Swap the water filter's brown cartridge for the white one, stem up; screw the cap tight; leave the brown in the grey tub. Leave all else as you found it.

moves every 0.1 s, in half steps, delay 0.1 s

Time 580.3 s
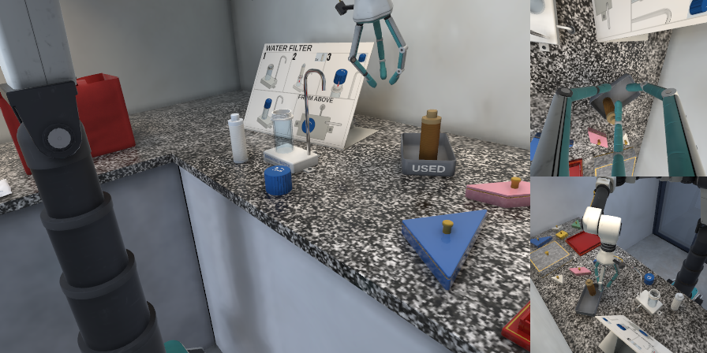C524 R565545474524595520595472517033t500477700i520512700m480511699e536456373

R371496558528498489500
R370498553518496499500
R368498547512496505500
R366500539505498511500e493496546
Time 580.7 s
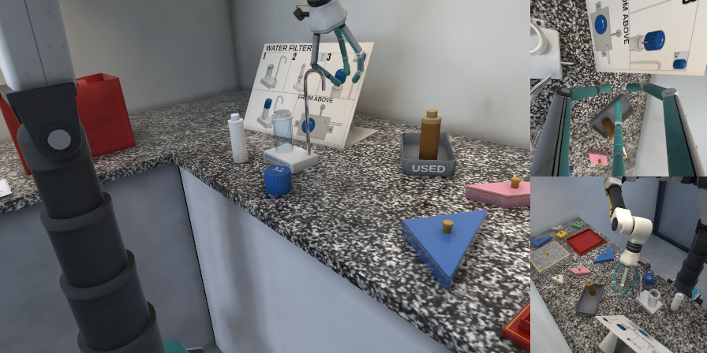C524 R545544485531588536592462513033t500477700i520512700m480511699e536454376

R365502531498498515500
R365500523489498520500
R367502516479498525500
R371502510471498528500
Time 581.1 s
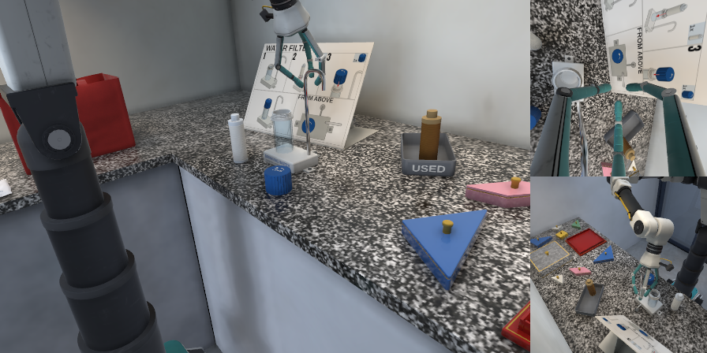C524 R523545491524590536594469514033t500477700i520512700m480511699e534454385

R376502505465498528500
R374502499462498526500
R372504491461498524500
R368506484464500519500
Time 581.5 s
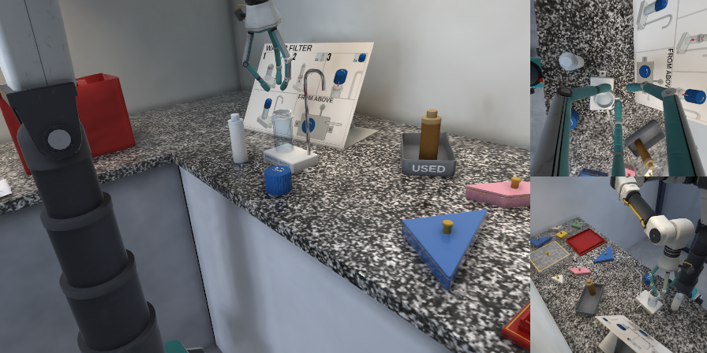C524 R501546490510598520597486519033t500477700i520512700m480511699e530454398

R375510482471500513500
R391512485481500508500
R420512491489500505500
R453508496
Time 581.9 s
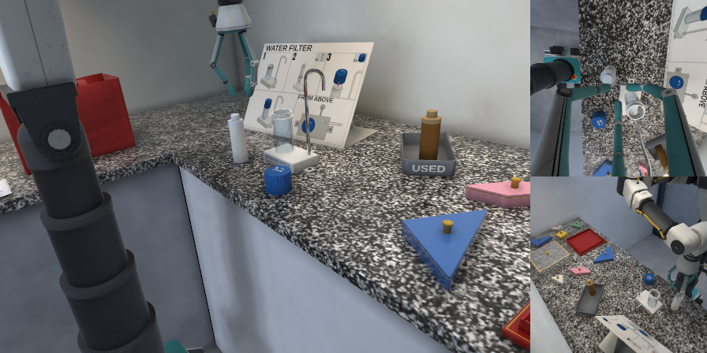C524 R481548487501600502598498520033t500477700i520512700m480511699e525457411

hold
hold
hold
R498498499
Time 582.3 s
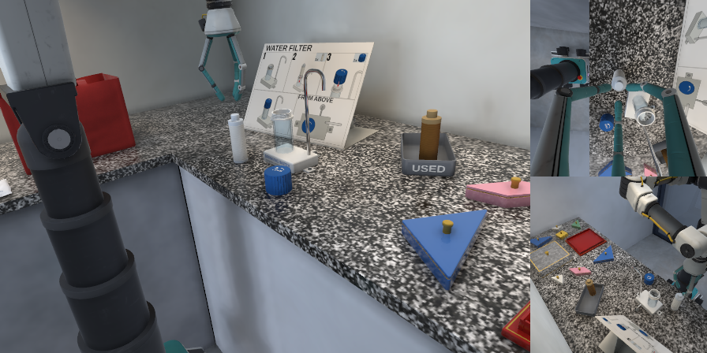C524 R475549486500600500598500520033t500477700i520512700m480511699e523458414

R498502499
R499524498
R499550498e501522502
R500566500
R498566501
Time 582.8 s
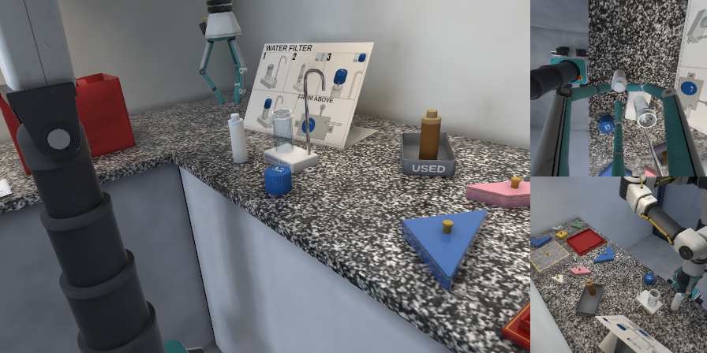C524 R475553486500600500598500520033t500477700i520512700m480511699e523459414

R498548501
hold
hold
hold
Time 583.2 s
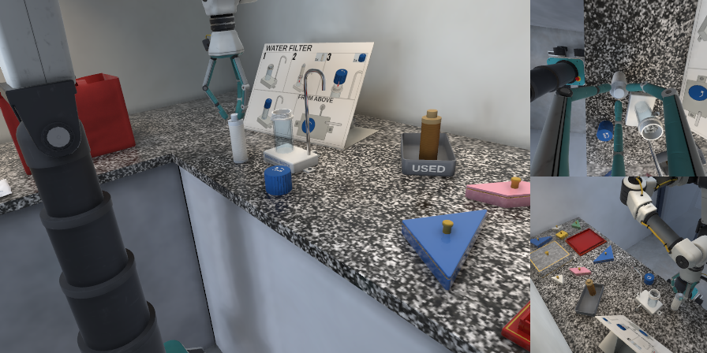C524 R475561486500600500598501520033t500477700i520512700m480511699e523464415

hold
Rt500503500i498498500m502499500
Rt500505500i496497500m504498500
Rt500505500i496497500m504498500
Rt500505500i495498500m504498500
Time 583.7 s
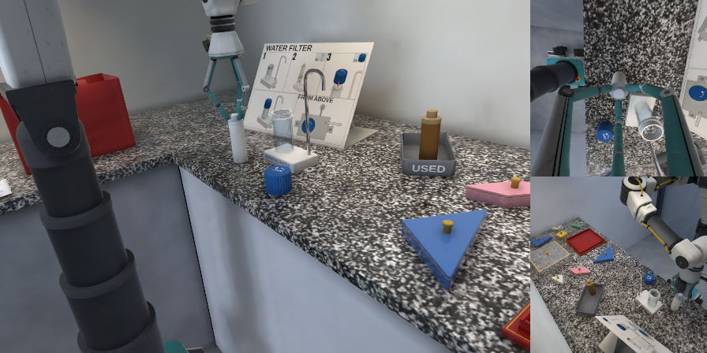C524 R475562486500600500598500520026t500481700i517510700m483510699e523464415

Rt500505500i495498500m504498500
Rt500505500i495498500m504498500
Rt500501500i499499500m501500500
Rt500506498i492494497m508495497
Rt500512495i484490493m516491493
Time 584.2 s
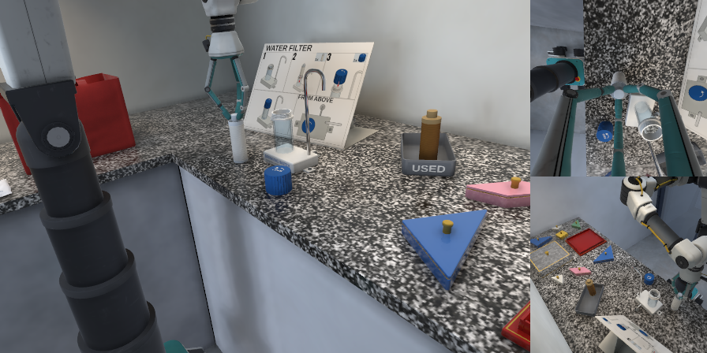C524 R475561486500600500598500520019t500485700i514509700m485509700e523464415

Rt500517493i478487490m521488491
R496496499
R496484499i479488491
R496470501t500514495m520487491
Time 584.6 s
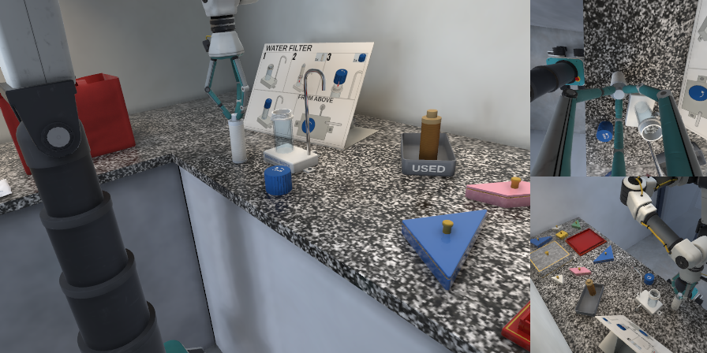C524 R475562486500600500598500520016t500487698i513508699m487508699e523464415

R498450501
R498438501
R496448501
hold
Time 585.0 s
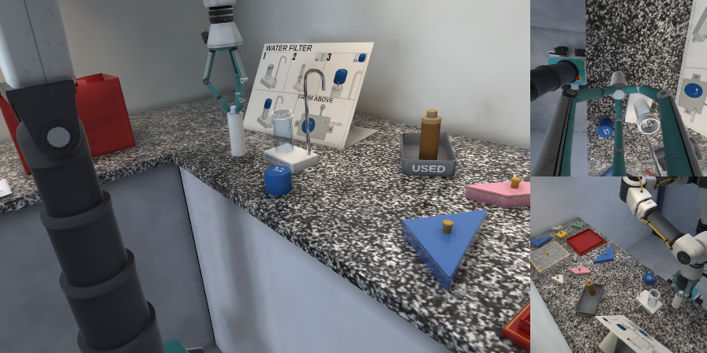C524 R475555486500600500598500520016t500487698i513508699m487508699e523460414

R496488499
hold
hold
hold
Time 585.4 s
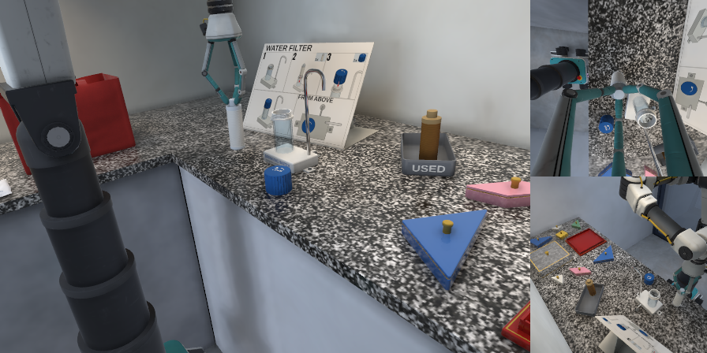C524 R475552486500600500598500520016t500487698i513508699m487508699e523458414

R499474502
R506446505
R521416512
R541402519499502498500
R562398519501508498500
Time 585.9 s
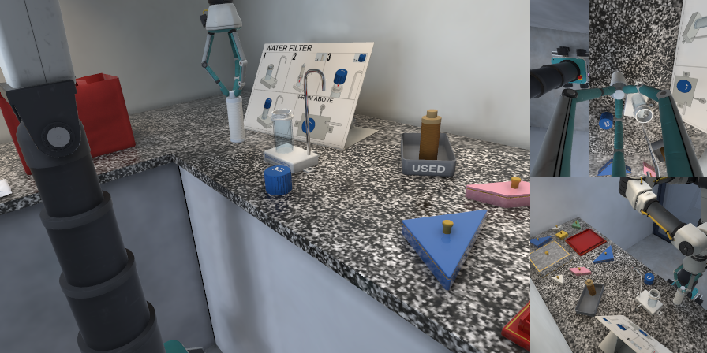C524 R477545487500600500598500520016t500487698i513508699m487508699e524455413

R580402515501512496500
R591410497503516495500
R597422481503518495500i478489490m519486491
R595446456503516495500e527472425
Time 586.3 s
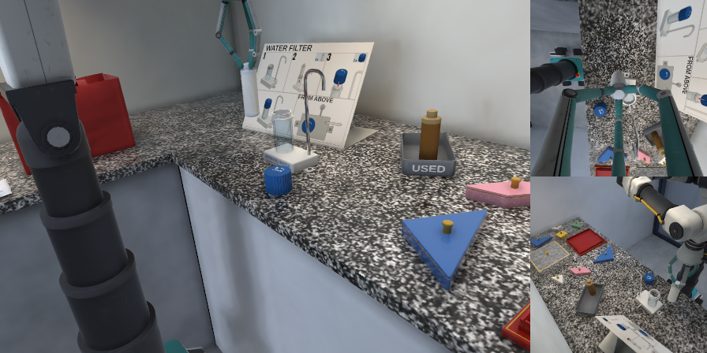C524 R489529489501600501599498515016t500487698i513508699m487508699e525448408

R585476442501512496500e528484420
R559508453i480488491m520488491
R529530472499504498500
R508538491i482487492m522490491
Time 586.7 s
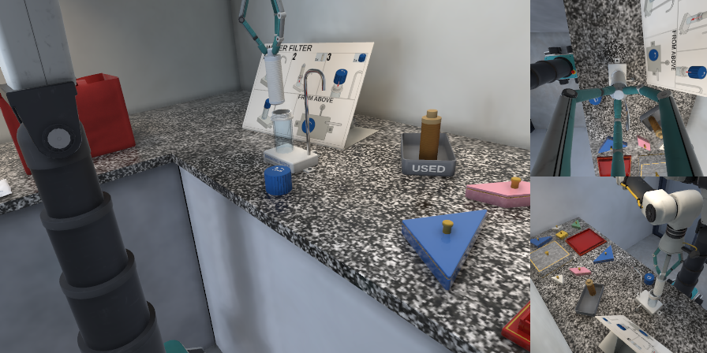C524 R503523482503600502600496507016t500487699i511509699m485506699e530444396

R498534499
R494522502
Ri482486491m522490491
R496502501
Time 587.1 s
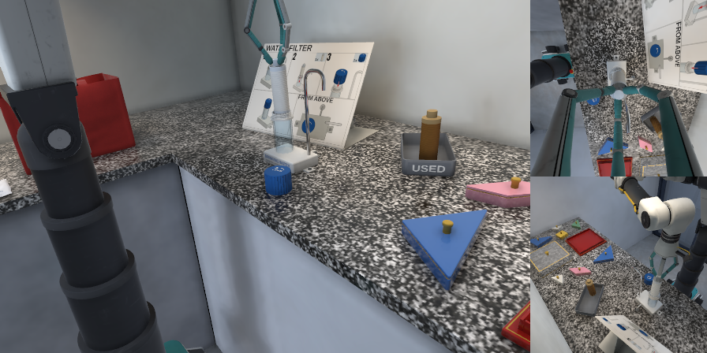C524 R505529480504600502600496506016t500487698i511509699m486507699e530447396

hold
hold
hold
R498522499
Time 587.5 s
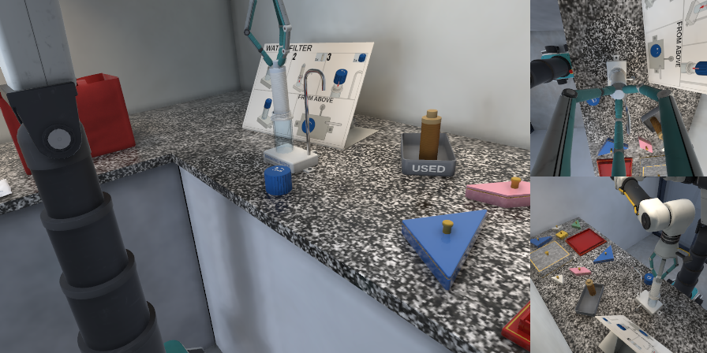C524 R505530480504600502600496506016t500487698i513507699m487508699e530447396

R498546499
R498570499i479489491m520487491
R496580501
R496586501
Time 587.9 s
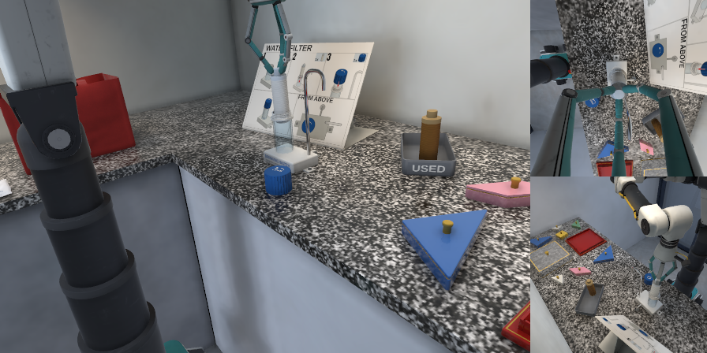C524 R505536480504600501600496506016t500487698i513507699m487508699e531450396

R496586501
R498572501
R498554501502500499500
R498532499
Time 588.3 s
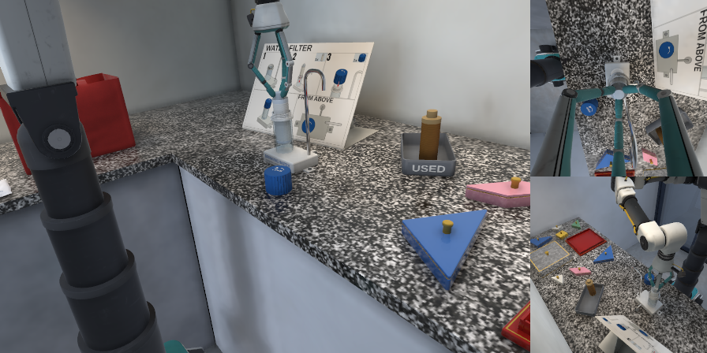C524 R505550480504600501600496506016t500487698i513507699m487508699e531458398

hold
hold
hold
Rt500510497i484491494m515490494
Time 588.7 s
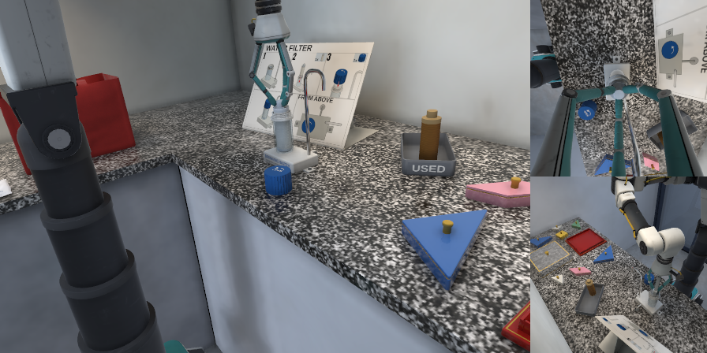C524 R505554480504600502600496506016t500487698i513507699m487508699e531460398

R496498501500502500500t500504499i495497498m505496498
Rt500499500i501500500m499500500
R496498501500500500500t500499500i501501500m499501500
Rt500498500i501501500m499501500
R496496501500500500500t500498500i501501500m498501500
Rt500494500i505503500m495502500
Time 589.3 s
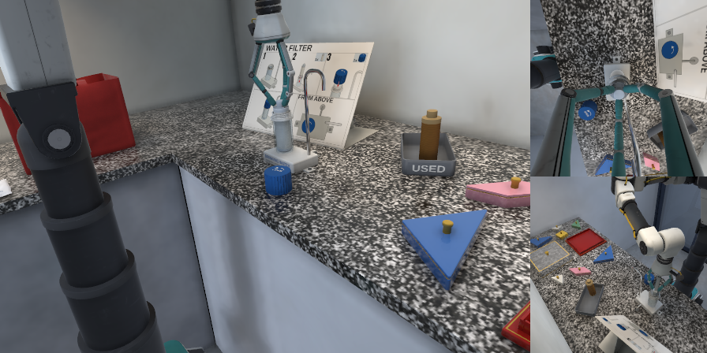C524 R505554480504600502600496506021t500484699i515509699m485510699e531460398

R498492499t500488500i510505500m490505500
R497470497t500484500i514508500m487507500e501482496
R497448490500496500500t500482500i515509500m485509500e502466487
R493444464500486500500t500487500i512507500m489506500e508466466
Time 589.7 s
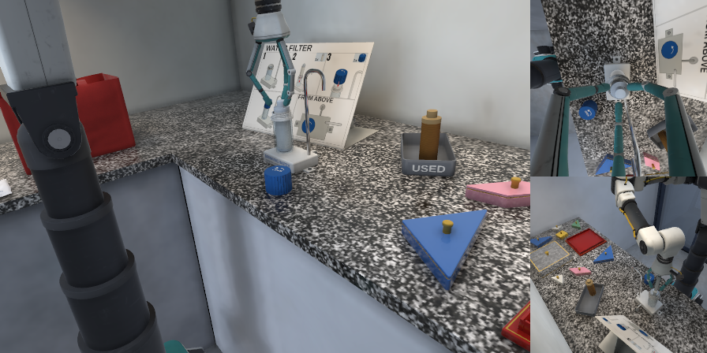C524 R505553480504600502600496506043t500472699i524514699m475514699e531459397

R489458436498474501500
R489478424498464501500
R490494426498458501500
R491504438496454501500
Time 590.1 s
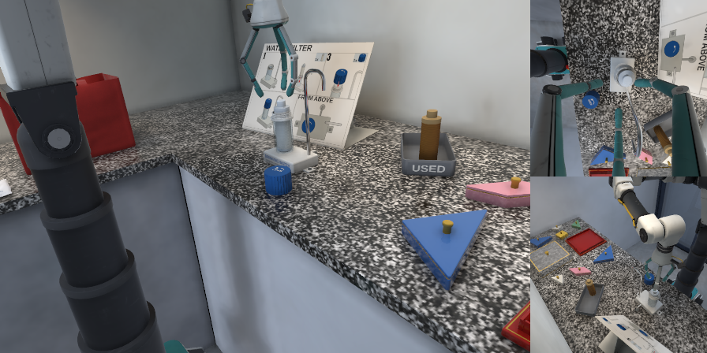C524 R504546472503600502598496517069t500459699i536521699m465520699e533454390

R490508447496454501500
R491510450496452501500
R491512450498452501500
R491514450498452501500
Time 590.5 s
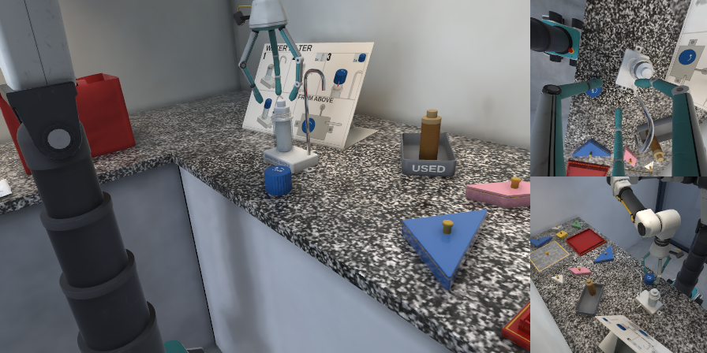C524 R503547463502600502591497542069t500459699i536521699m465520699e535455382

R491514450498454501500
R491516450496454501500
R490518449496454501500
R490526440496454501500
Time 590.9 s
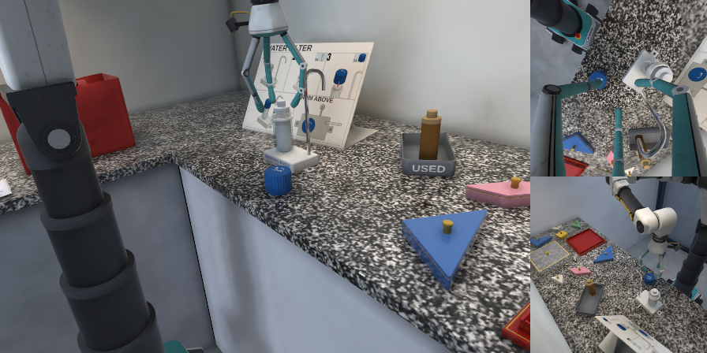C524 R502550454501600502576498565069t500459699i536521699m465520699e536457375

R490538434498454501500e503514443
R490564432498464501500
R489586436498474501500
R491596457
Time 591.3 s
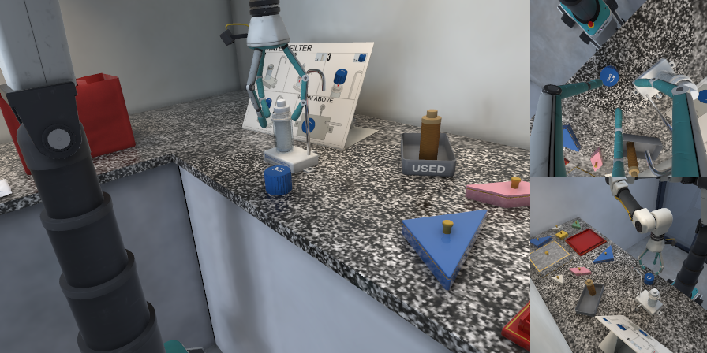C524 R501554445501600501559499581069t500459699i536521699m465520699e537459366

R495588476
R496560493500498500500
R498530499
hold
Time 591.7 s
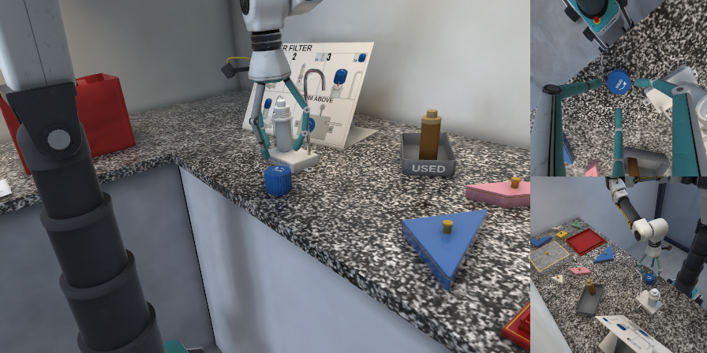C524 R501571438500600500552500585069t500459699i536521699m465520699e537467364

hold
hold
hold
R494524500
R492550500
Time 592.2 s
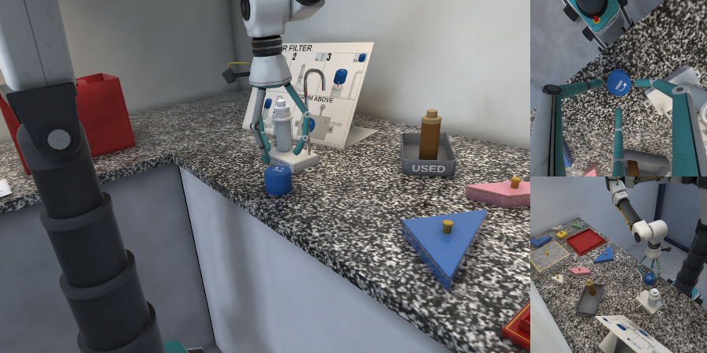C524 R501572438500600500552500585069t500459699i536521699m465520699e537467364

R492568500
R494566502e498530513
R496546501
hold
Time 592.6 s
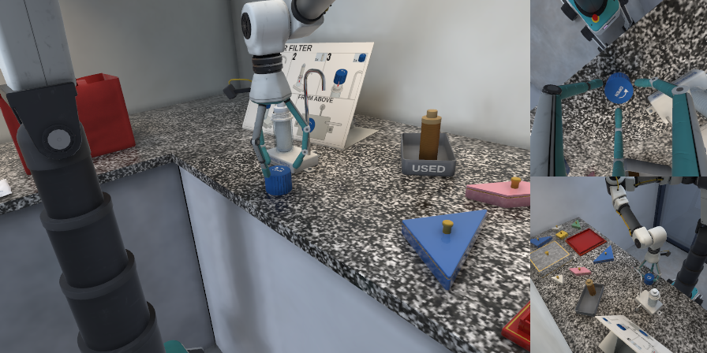C524 R500581438500600500552500585069t500459699i536521699m465520699e537472367

hold
hold
hold
Rt500502500i498499500m502499500
Rt500504500i496498500m504498500
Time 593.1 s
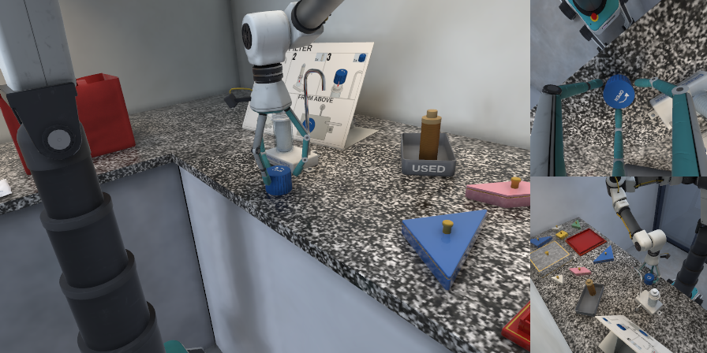C524 R500584438500600500552500585069t500459699i536521699m465520699e537473368

hold
Rt500504500i496497500m504498500
Rt500504500i496497500m504498500
Rt500504500i496497500m504498500
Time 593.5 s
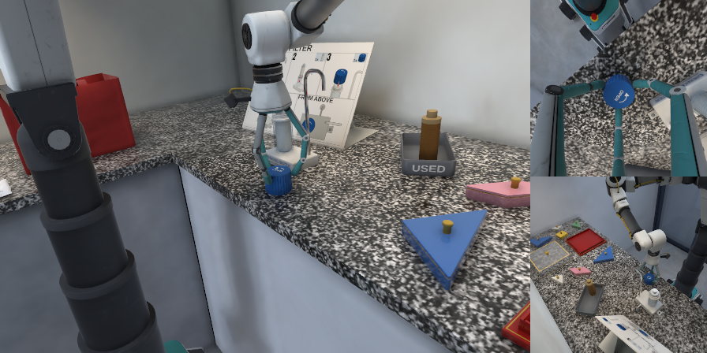C524 R500584438500600500552500585059t500464699i531518699m469518699e537473368

Rt500504500i496498500m504498500
Rt500500501i498499500m501499500
Rt500512498i484491496m516491496
Rt500524493i469482489m531482489
Rt500532490i460477484m540477484
Rt500531490
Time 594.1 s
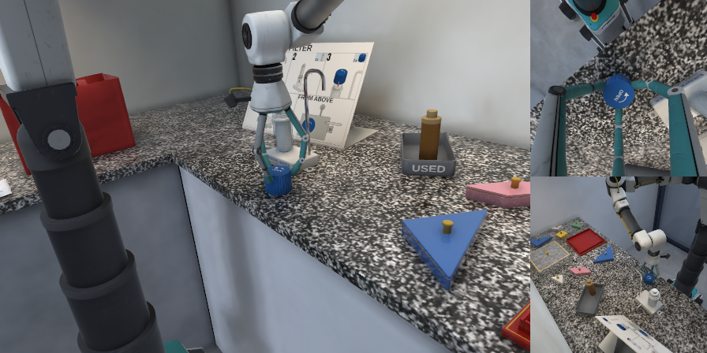C524 R500584438500600500552500585052t500468699i528517699m472517699e537473368

Rt500529491m539476484
Ri461476484
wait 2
R498472501
R498444501
R498410507
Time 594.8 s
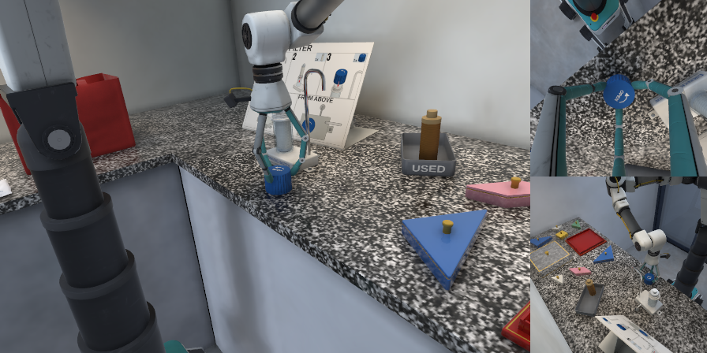C524 R500584438500600500552500585051t500469698i528517699m473517699e537473367

R496388516
R500378535500498500500
R504378555500496500500
R508388575500494500500
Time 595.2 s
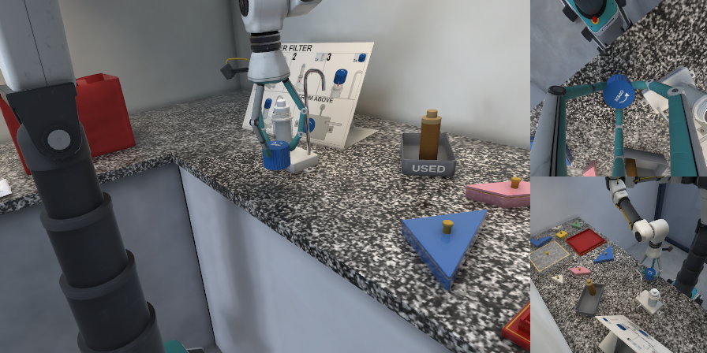C524 R500568441500600500552499586051t500469698i528517699m473517699e537465366

R509398589500490500500e494450561
R510408600500488500500
R510414608502486499500
R512424614502486499500
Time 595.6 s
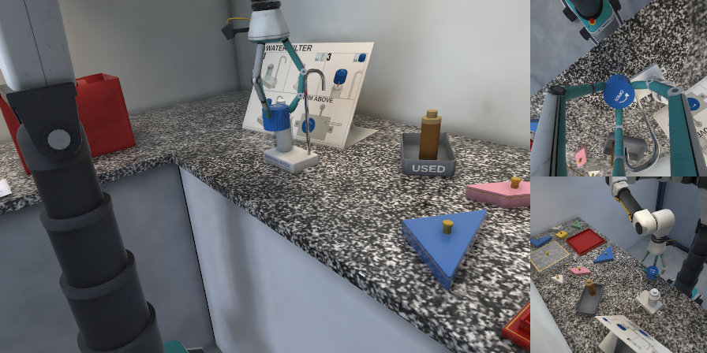C524 R502550454500600500548499588051t500469698i528517699m473517699e536457375

R513438615502486499500
R512476607502490499500
R510514593m538475484
R506546561502496499500
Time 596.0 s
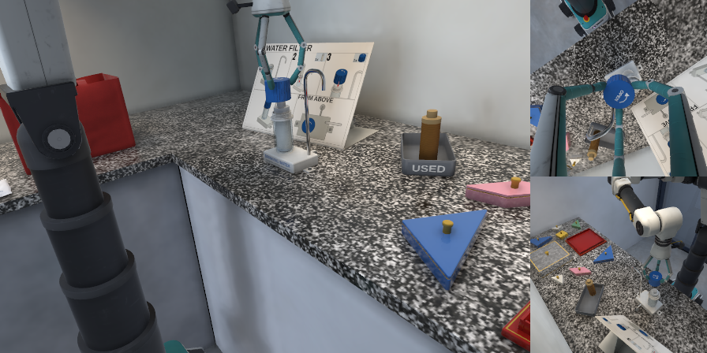C524 R505540473500600501541499591051t500469698i528517699m473517699e533453389

R501556531
R499542509
R498522501
hold
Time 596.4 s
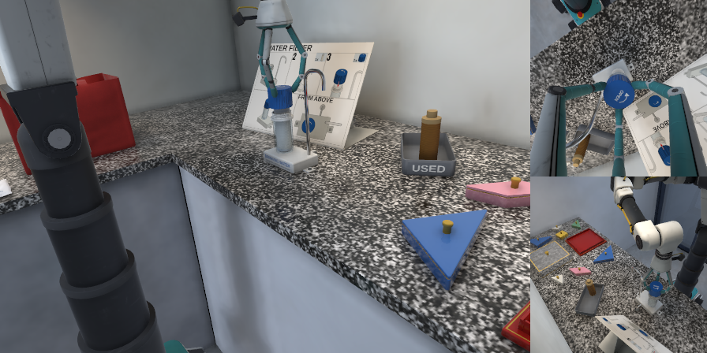C524 R506548480500600501539499592051t500469698i528517699m472517699e532458396

hold
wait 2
R498500499
R498504499
R496508499
